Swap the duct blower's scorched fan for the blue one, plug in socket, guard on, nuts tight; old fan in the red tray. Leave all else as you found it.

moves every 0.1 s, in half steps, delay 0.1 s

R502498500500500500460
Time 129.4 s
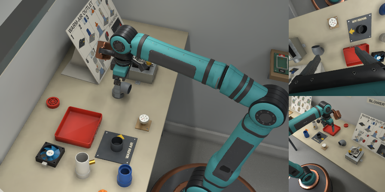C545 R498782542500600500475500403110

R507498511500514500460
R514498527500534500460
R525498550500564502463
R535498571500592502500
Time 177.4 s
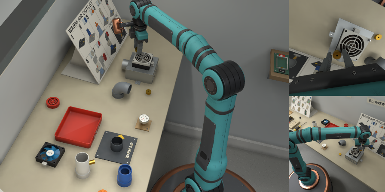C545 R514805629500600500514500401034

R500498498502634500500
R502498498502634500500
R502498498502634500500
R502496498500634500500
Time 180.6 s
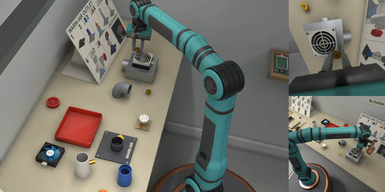C545 R514805629500600499401500484025

R502498502502364502500
R502498502502364502500
R500498500502364502500
R500498500502362502500
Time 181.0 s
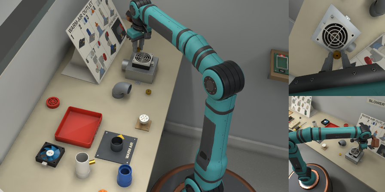C545 R514805629501600499435500424025

R500498500502362502500
R500498500500364502500
R500498500500364502500
R500498500500364502500
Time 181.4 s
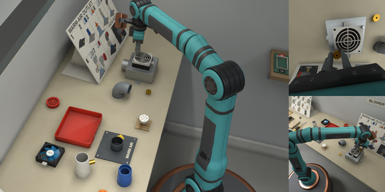C545 R514805629500600500521500402025

R500498500500362502500
R500498498500364500500
R500498498500364500500
R500498498500364500500
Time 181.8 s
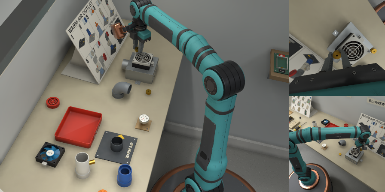C545 R514805629500600500585500448025

R500498498500364500500
R500498498500370500500
R502498498500438500500
R502498498500526500510
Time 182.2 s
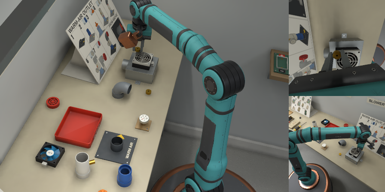C545 R514805629500600500599500515025

R502498498500600500509
R502498498500628500500
R500496498500634500500
R500496496500634500500
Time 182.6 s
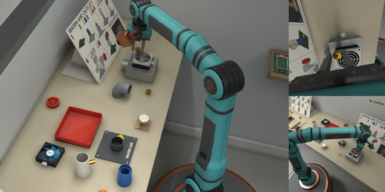C545 R514805629500600500589500454034

R500496496500634500500
R502498496502634502500
R502498498502634500500
R502496498502634500500
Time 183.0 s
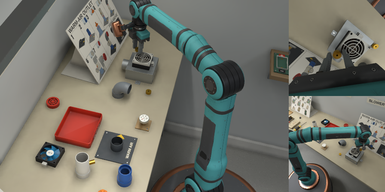C545 R514805629500600500528500404034

R502496498500634500500
R502496498500634500500
R502498498500634500500
R500498498502634500500
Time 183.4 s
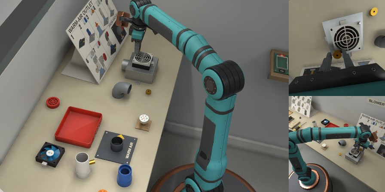C545 R514805629500600499450499413034

R500498498502634500500
R500496496502634500500
R502496496500634500500
R502498498500634500500
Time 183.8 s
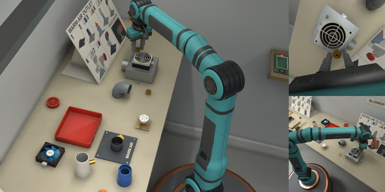C545 R514805629500600500403500476034

R502498498500634500500
R500498498500634500500
R500496498500634500500
R500496498500634500500
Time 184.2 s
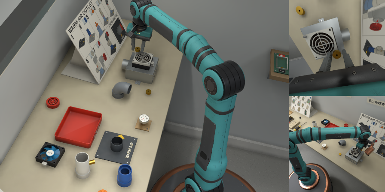C545 R514805629499600500416499554034

R502496498500634500500
R502498496498634500500
R502498496498634500500
R500498498498634500500
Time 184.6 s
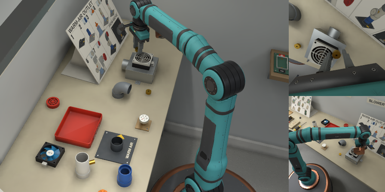C545 R514805629500600500471500596034

R500496498500634500500
R500496498500634500500
R502496498500620500500
R502498498500580500500
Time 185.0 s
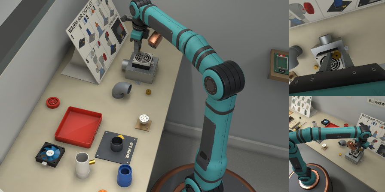C545 R514805629500600500549500587034

hold
hold
hold
R502496498500454500466
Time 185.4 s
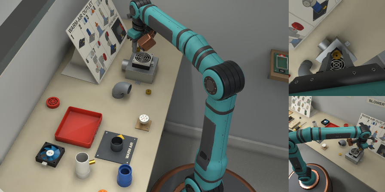C545 R514805629500600500569500572034

R502496498500410500500
R502496498500374500500
R502496498500366500500
R502496498500366500500
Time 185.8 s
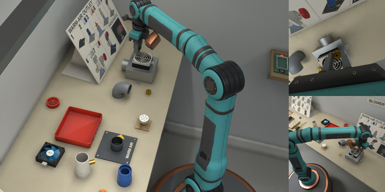C545 R514805629500600500525500597024

R502496498500366500500
R502496498500366500500
R502496500500364500500
R502496500500364500500
